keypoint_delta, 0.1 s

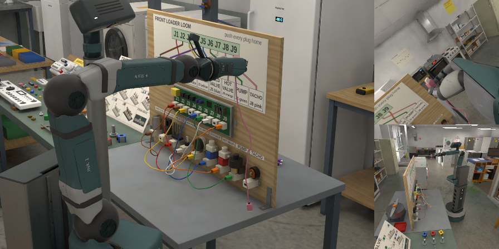R 141 384 1642, 18 18 97, 98 4 -19, 5, tips 16 33 124, 16 60 125, 7 45 62. Base. Camera 995, 0 33 94, 100 1 0

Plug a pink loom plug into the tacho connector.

R501500500504501499495500501t502514495i502485494m500500500 B436502455
